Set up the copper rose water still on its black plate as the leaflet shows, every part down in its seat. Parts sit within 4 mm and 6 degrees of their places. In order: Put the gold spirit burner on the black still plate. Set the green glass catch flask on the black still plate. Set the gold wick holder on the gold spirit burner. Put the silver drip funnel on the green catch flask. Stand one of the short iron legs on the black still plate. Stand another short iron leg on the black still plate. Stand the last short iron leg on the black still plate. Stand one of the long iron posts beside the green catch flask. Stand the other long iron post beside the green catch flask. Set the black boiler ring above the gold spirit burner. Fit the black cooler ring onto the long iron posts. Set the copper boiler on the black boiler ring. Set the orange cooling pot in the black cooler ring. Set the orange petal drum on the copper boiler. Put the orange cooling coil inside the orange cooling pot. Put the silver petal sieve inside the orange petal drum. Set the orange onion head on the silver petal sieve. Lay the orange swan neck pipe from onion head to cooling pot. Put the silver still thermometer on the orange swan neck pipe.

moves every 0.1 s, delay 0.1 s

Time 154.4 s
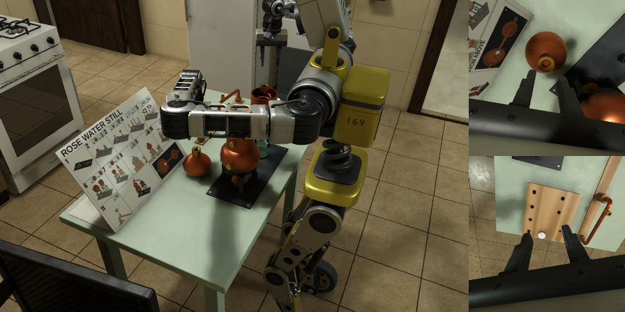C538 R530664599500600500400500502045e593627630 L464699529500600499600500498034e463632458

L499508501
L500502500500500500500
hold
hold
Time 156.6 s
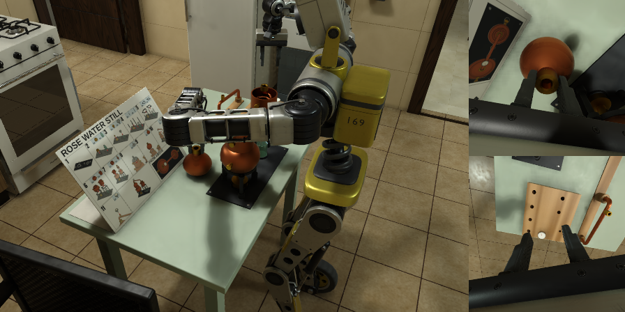C538 R530664599500600500400500502045e593627630 L464712529500600500600500497031e464639460

L500452500
L501446499
L502445499
L505445497
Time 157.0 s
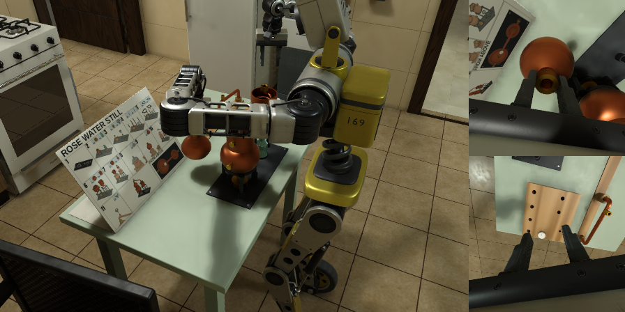C538 R530664599500600500400500502045e593627630 L464691529500600500600500497031e463630458

L508446494500499500500
L511447492
L515448490500499500500
L518450488
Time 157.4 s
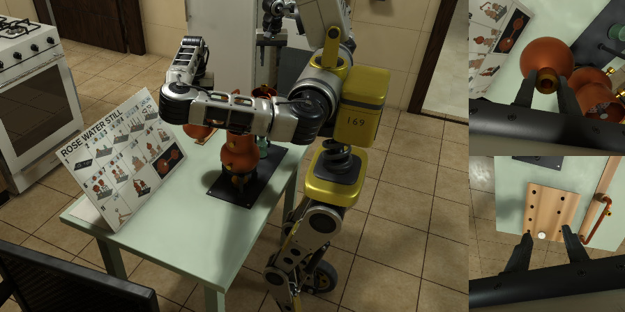C538 R530664599500600500400500502045e593627630 L468667526500600500600500498031e464619455

L520452486500498500500e507473490
L523453485e508474490
L530462483500498500500e508478489
L539478480500497500500e507484488
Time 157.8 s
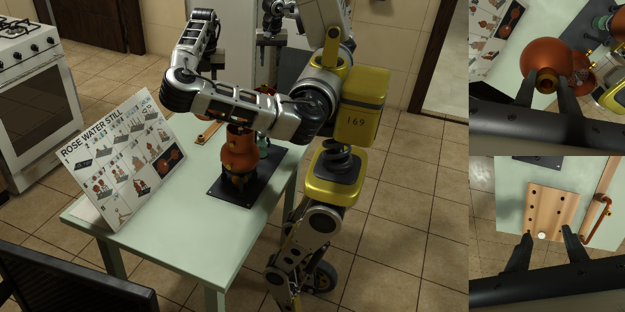C538 R530664599500600500400500502045e593626630 L478646520500600500600500501031e467607451

L545494478500497500500e505490488
L547506479499497499500e503494491
L539514483499497499500e502497494
L525519490500498499500
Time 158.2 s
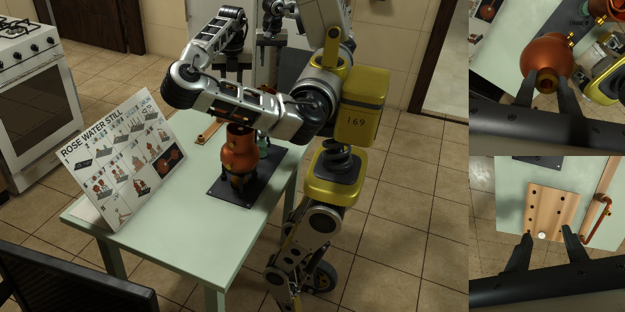C538 R530664599500600500400500502045e593626630 L497645511499600500600501505031e470602446

L512516495
L504508498
hold
hold
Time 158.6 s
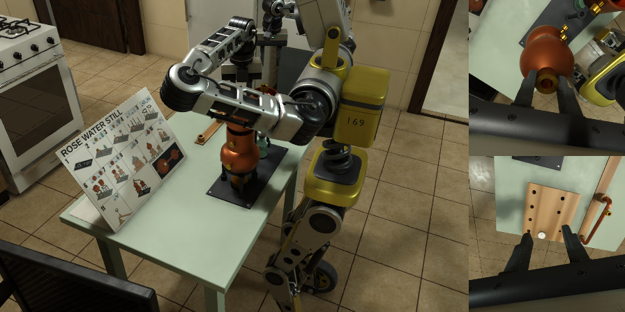C538 R530664599500600500400500502045e593627630 L502650509500600500600500506031e469603445

hold
L500501500
L500503500
L500504500
L499504500
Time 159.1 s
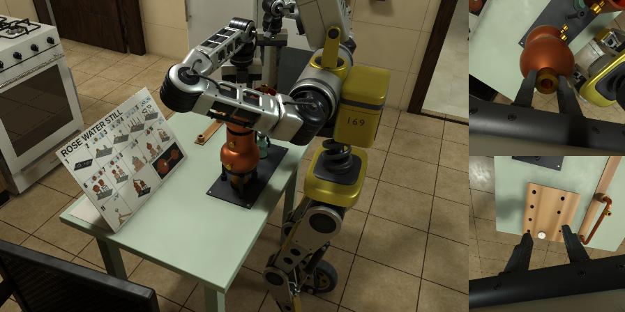C538 R530664599500600500400500502045e593627630 L502652509500600500600500506031e469604445

L500505500
L500505500
L500504500
L500504500
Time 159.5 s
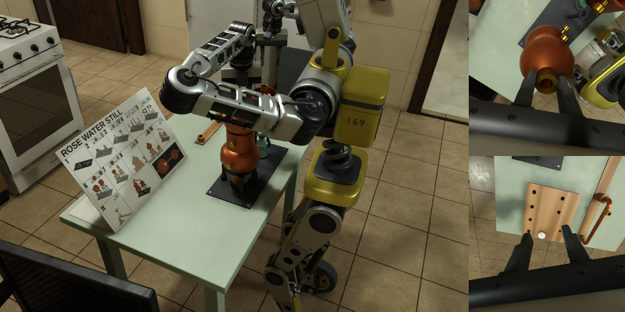C538 R530664599500600500400500502045e593627630 L502654509500600500600500506031e469605445

L500504500
L500504500
L500503500
hold
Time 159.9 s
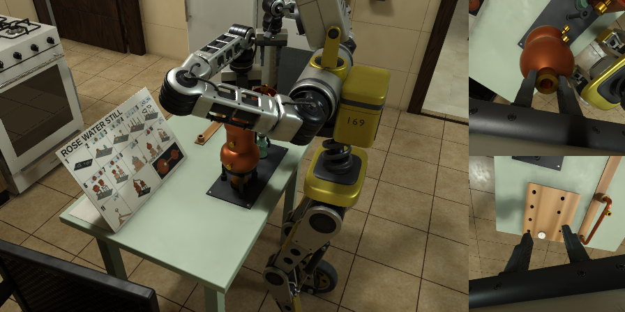C538 R530664599500600500400500502045e593627630 L502656509500600500600500506031e468606445

L500501500
hold
hold
L500499500500500500500
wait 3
R491506508500503500490 L500500500500500500523
R480514516500505500500
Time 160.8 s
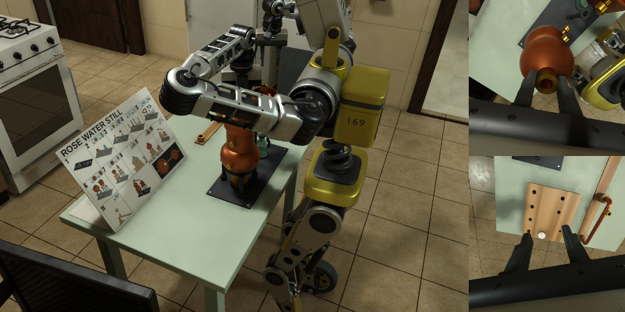C538 R530664599499600500400499502043e593627630 L502656509500600500600500506031e468606445

R472522522500507500500
R467528526500509500500 L500498500
R465531528500511500500 L500490500
R464531528500511500500 L499482499
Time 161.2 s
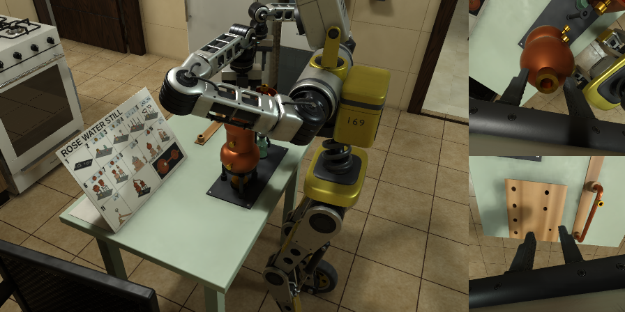C538 R517675609500600500401500515035e586628631 L502655509500600500600500506054e468606445

R464531528501511501500 L494479490
R465531528501512501500e472503498 L486480479
R465530528500513501500 L479489469
R466528527500513501500 L474500462
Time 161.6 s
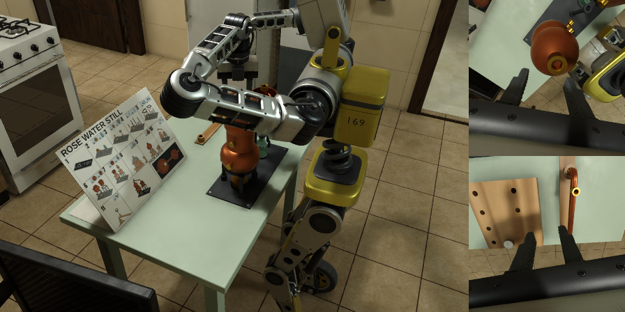C538 R501688622500600500405500532035e574630631 L498646503500600500600500506054e470604439

R474526520501510500500 L471507460
R483521513501506500500 L470510461
R492511506500503501500 L469515465
R498503502 L467519469e517520466
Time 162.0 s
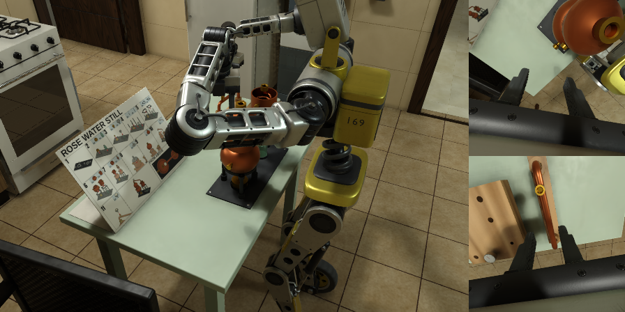C538 R491699629501600500410501544035e563633629 L485650486500600500600500506054e475613419

L465524474e515519473
L464528479e512518480
L464531483e509516486
L465531486e507514489
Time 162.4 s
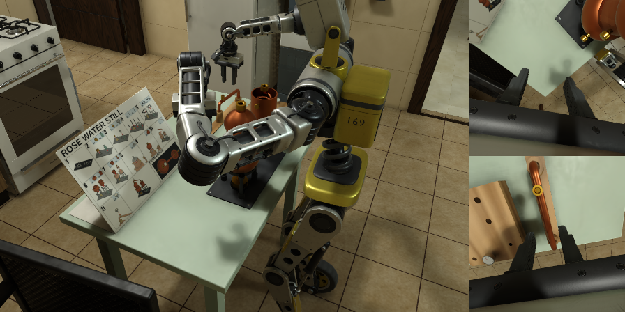C538 R491699629500600500410500544035e563634629 L470661475500600500600500506054e481622406

R500500500 L466531487e505510493
L469531488e503508496
L478527492e501509498
L489522496
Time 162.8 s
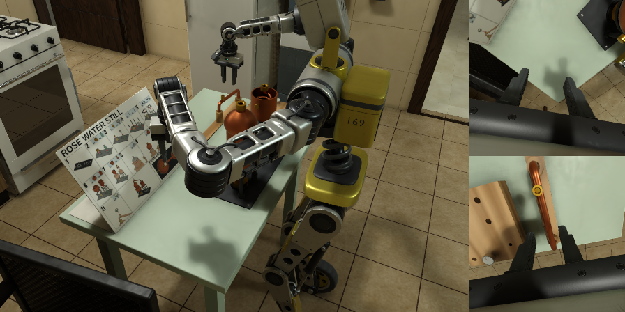C538 R491699629500600500410500544035e563634629 L456675469501600500600499506054e484627403

L496512499
hold
hold
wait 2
R500508500
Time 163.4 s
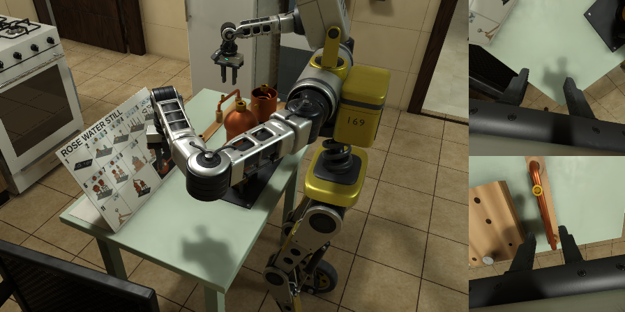C538 R491699630500600500410500544035e563634629 L454679468500600500600500506054e484629403

R500517500
R500523501
R500525501
R500526500
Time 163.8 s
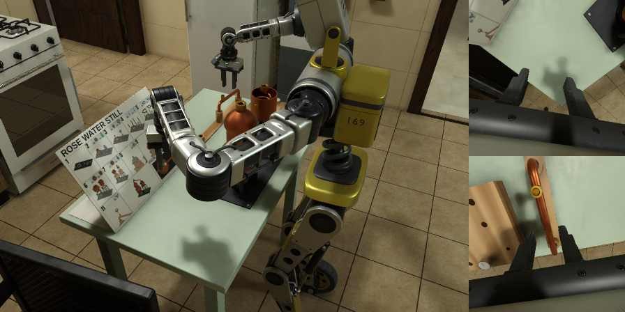C538 R491705630500600500410500544035e562636629 L454679468500600500600500506054e484629403

R500525500
R500522500
R500517500
R500509500
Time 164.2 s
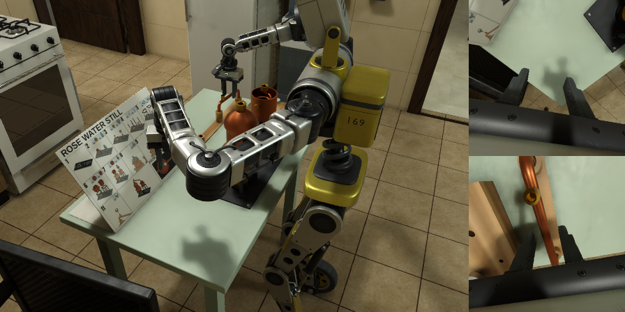C538 R491716630500600500410500544035e561640628 L454679468500600500600500506054e484629403

hold
hold
R500499500500500500464
hold
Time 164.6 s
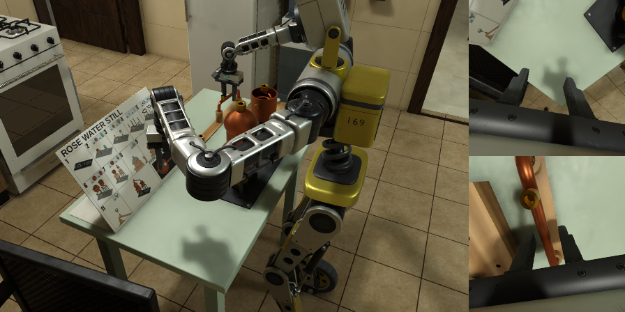C538 R491718630500600500410500544035e560641628 L454679468500600500600500506054e484629403

R501500499
hold
hold
R500500500
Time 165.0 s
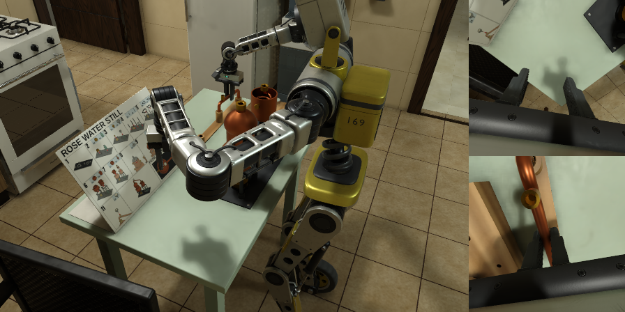C538 R491718629500600500410500544013e560641628 L454679468500600500600500506054e484629403

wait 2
R500499500
R500495500
R500490500
R500487500
R500487500
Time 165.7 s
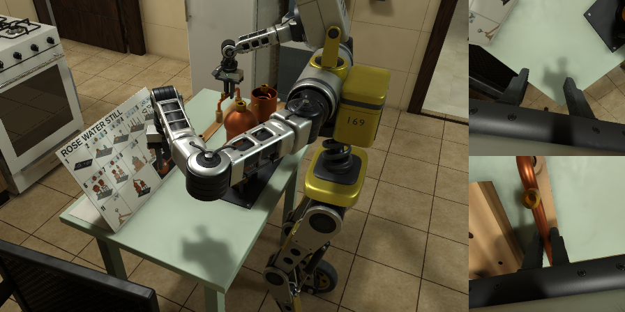C538 R491715630500600500410500544013e561640628 L454679468500600500600500506054e484629403

R500486500
R500484498
R502476491
R503467482
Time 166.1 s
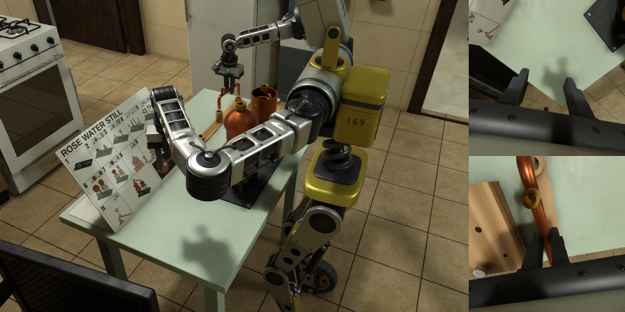C538 R492709629500600500410500544013e562638629 L454679468500600500600500506054e484629403

R505464472
R507465465
R508465463e503485501 Le500500501
R508465463
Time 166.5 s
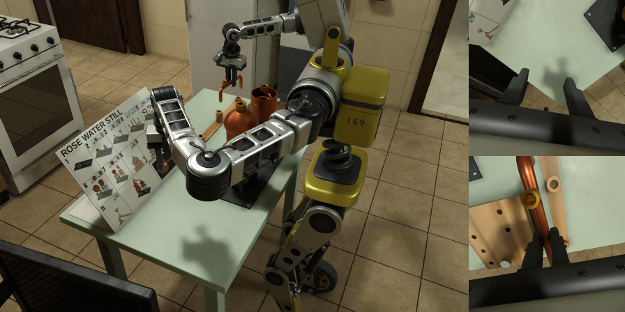C538 R494693616499600500410499544013e565633630 L454679468500600500600500506054e484629403

R508465462
R507465462
R507466462
R507467461
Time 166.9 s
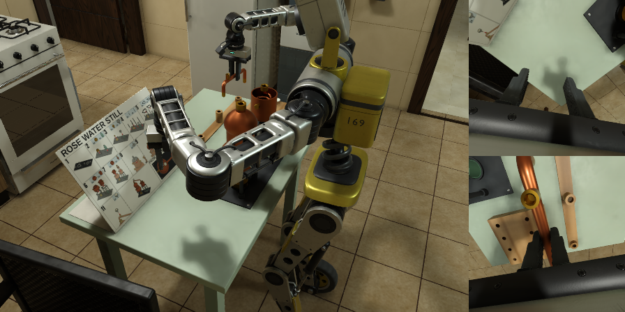C538 R498678599500600500410500544013e564627630 L454679468500600500600500506054e484629403

R508468460
R508469459
R508470458
R508472458e479478488
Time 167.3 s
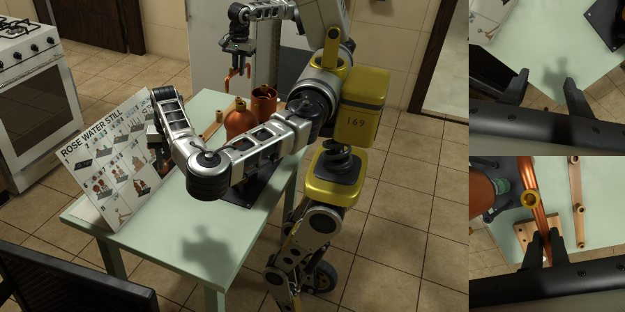C538 R501664582500600500410500544013e558621627 L454679468500600500600500506054e484629403

R509474457e478477486
R509475455
R509477455
R509478454
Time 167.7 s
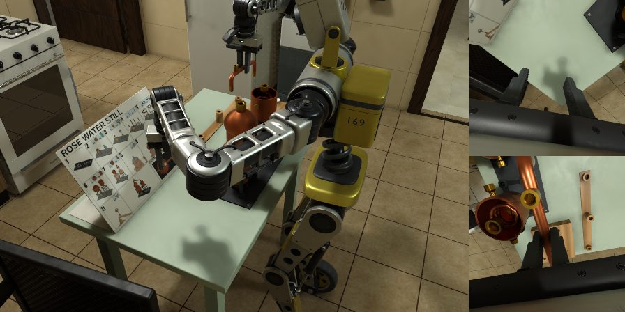C538 R505652562500600500410500544013e548612621 L454679468500600500600500506054e484629403

R509479453
R509480454
R509481455
R508483458
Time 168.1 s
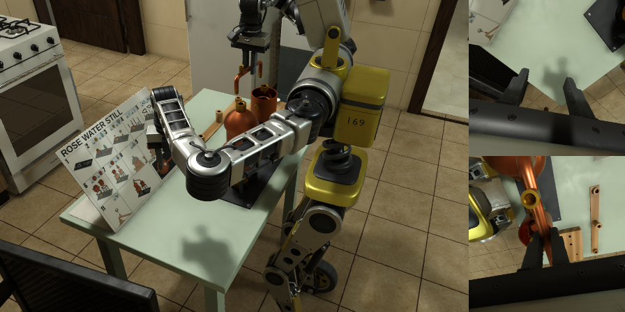C538 R510643542500600500410500544013e537603610 L454679468500600500600500506054e484629403

R506493469
R504504481
R502506492
R500502498500500500500
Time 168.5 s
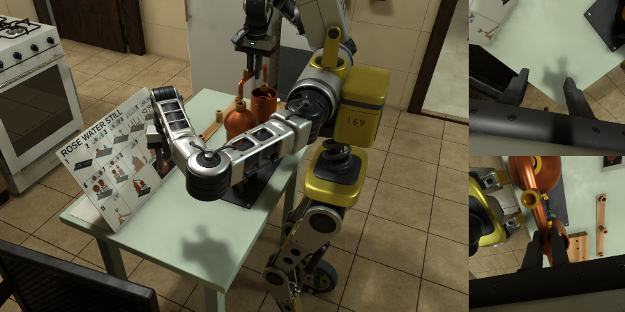C538 R512642530500600500410500544013e530597600 L454679468500600500600500506054e484629403

Re502497500
hold
hold
R500500500
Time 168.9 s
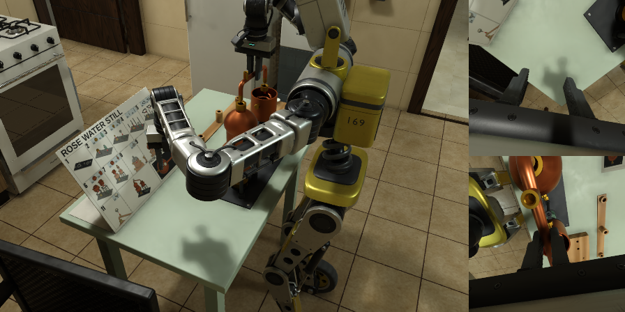C538 R512642530500600500410500544013e530596599 L454679468500600500600500506054e484629403

R500502500
R500505501
R500505501
R500505501
R500505500
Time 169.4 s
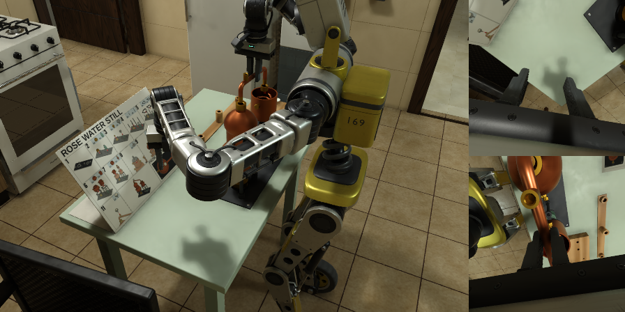C538 R512643530500600500410500544013e530597600 L454679468500600500600500506054e484629403

R500505500
R500505500
R500505500
R500505500
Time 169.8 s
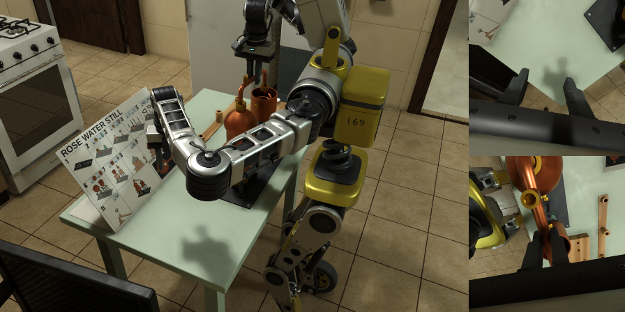C538 R512646530500600500410500544013e529598600 L454679468500600500600500506054e484629403

R500505500
R500505500
R500505500
R500503500
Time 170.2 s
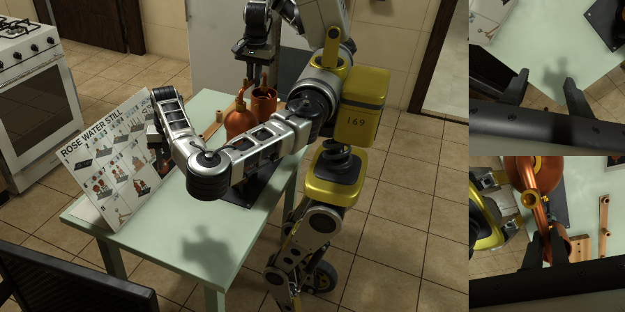C538 R512648530500600500410500544013e529599600 L454679468500600500600500506054e484629403

hold
hold
R500500500
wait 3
R500500500500500500523
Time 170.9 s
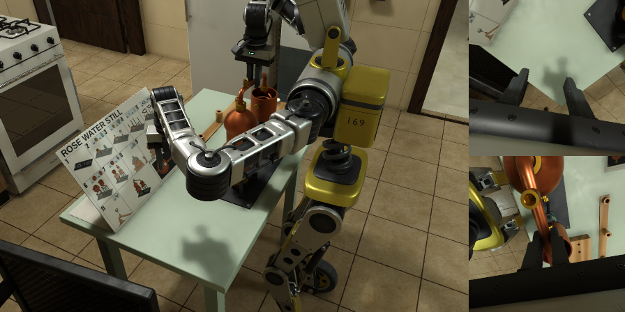C538 R512648530500600500410500544013e529599600 L454679468500600500600500506054e484629403

hold
hold
hold
R500499500
R500494500
